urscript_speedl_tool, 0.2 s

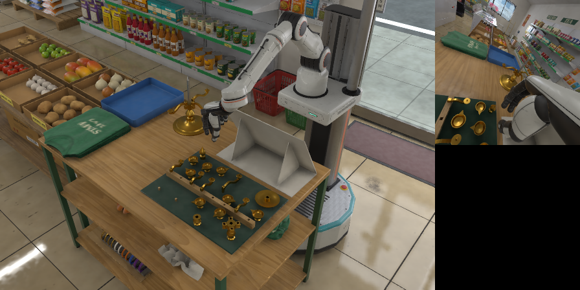R -35 1028 1424, -7 100 1, -37 -4 93, 29, tips 21 41 176, 33 91 178, 9 92 178, -14 57 94, -30 56 84. Base. Camera 2041, -1 61 79, 100 1 0

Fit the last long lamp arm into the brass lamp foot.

speedl(in_tool([-0.048, -0.262, 0.068, 0.09, 0.19, -0.98]), a=5)
rq_move(201)
set_thumb([0.000, 0.000, 0.000])
set_index([0.000, 0.000, 0.000])
set_middle([0.000, 0.000, 0.000])
set_ring([0.000, 0.000, 0.000])
set_little([0.000, 0.000, 0.000])
set_base([0.000, 0.000, 0.00])
